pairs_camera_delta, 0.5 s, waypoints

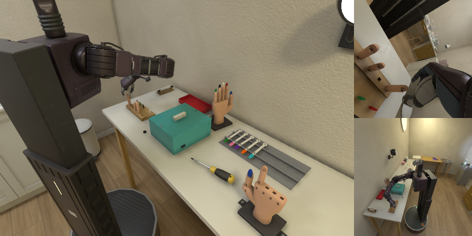R -296 -150 1201, -21 59 78, -79 37 -49, 23, tips 13 14 104, 13 64 105, 6 36 62, -8 34 56, -18 32 50. Base. Camera 644, -4 -83 -56

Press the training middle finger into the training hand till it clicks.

position x=+2 y=+23 z=+16 rotation rx=-0.4 ry=+0.1 rz=+0.0 grip=-11 thumb thumb_x=+0 thumb_y=+7 thumb_z=+0 index index_x=+0 index_y=-9 index_z=+0 middle middle_x=+0 middle_y=+0 middle_z=+0 ring ring_x=+0 ring_y=+0 ring_z=+0 little little_x=+0 little_y=+0 little_z=-1 | base forward=+0 left=+1 turn_left=+0.0
